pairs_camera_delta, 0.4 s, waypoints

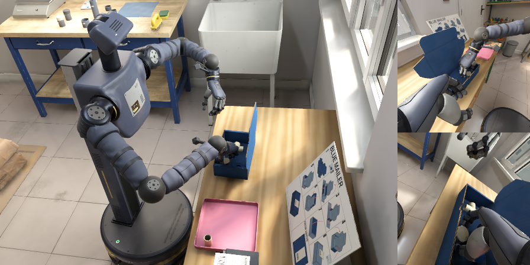R 117 125 1604, 9 75 65, 42 -62 66, 46, tips 15 16 124, 24 78 126, 7 78 126, -10 40 66, -21 39 59. L 43 -101 1671, -37 85 38, -65 -52 55, 32, tips 15 -23 124, 21 -70 125, 4 -71 126, -12 -71 122, -27 -73 109. Base. Camera 1961, -9 -75 -65

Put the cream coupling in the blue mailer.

R: position x=-5 y=-33 z=-33 rotation rx=+0.1 ry=+0.4 rz=+0.3 grip=+1 thumb thumb_x=+0 thumb_y=+0 thumb_z=+0 index index_x=+0 index_y=+0 index_z=+0 middle middle_x=+0 middle_y=+0 middle_z=+0 ring ring_x=+0 ring_y=+0 ring_z=+0 little little_x=+0 little_y=+0 little_z=+0 | L: position x=+0 y=+0 z=+0 grip=+1 thumb thumb_x=+0 thumb_y=+0 thumb_z=+0 index index_x=+0 index_y=+0 index_z=+0 ring ring_x=+0 ring_y=+0 ring_z=+0 little little_x=+0 little_y=+1 little_z=+0 | base forward=+0 left=+0 turn_left=+0.0
